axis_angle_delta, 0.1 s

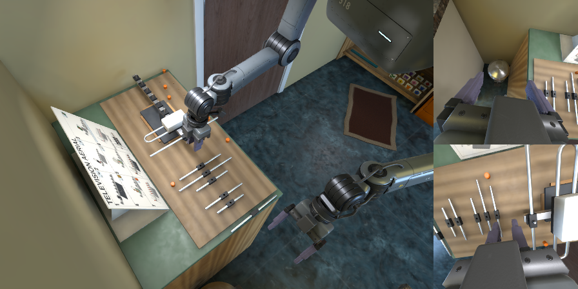R 464 -131 137, 11 2 -99, 22 -98 0, 27. L 371 297 207, 63 11 -76, 17 -98 0, 94. Base. Camera 642 371 967, -25 -48 -84, -91 42 4

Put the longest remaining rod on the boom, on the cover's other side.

right position: -1.0 4.0 -3.5; rotation: -0.17 0.99 0.00 3.8
left position: 0.0 0.0 0.0
base: 0.0 0.0 0.0
